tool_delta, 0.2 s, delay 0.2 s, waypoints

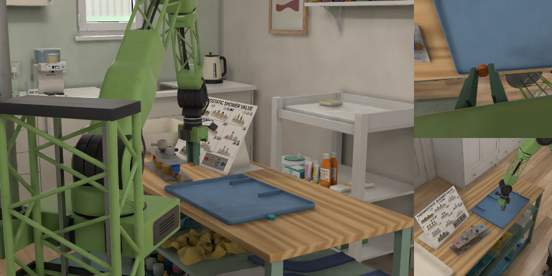R -49 518 2067, 0 100 -1, 65 -1 -76, 22. Base. Camera 628, 0 20 98, 100 0 0

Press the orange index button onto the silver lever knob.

R521444489501501504491 B500500500
